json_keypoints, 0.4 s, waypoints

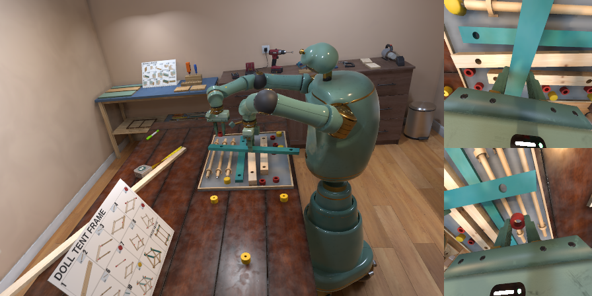R 585 -45 159, -1 -1 -100, 99 -17 0, 27. L 424 52 113, 0 0 -100, -20 -98 0, 37. Base. Camera 351 1331 825, 15 -87 -48, -99 -10 -12
{"right": {"points": [585.4, -43.7, 278.5, 561.5, -41.3, 158.6, 607.8, -49.2, 158.4]}, "left": {"points": [423.5, 52.3, 233.2, 418.1, 24.0, 113.3, 429.7, 79.5, 113.1]}, "base": [0.0, 0.0, 0.000]}

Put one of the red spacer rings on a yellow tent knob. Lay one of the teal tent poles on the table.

{"right": {"points": [585.1, -38.3, 273.9, 573.9, -37.1, 154.0, 594.8, -40.8, 153.9]}, "left": {"points": [398.4, 86.7, 233.0, 407.1, 65.3, 113.0, 389.7, 108.6, 113.1]}}
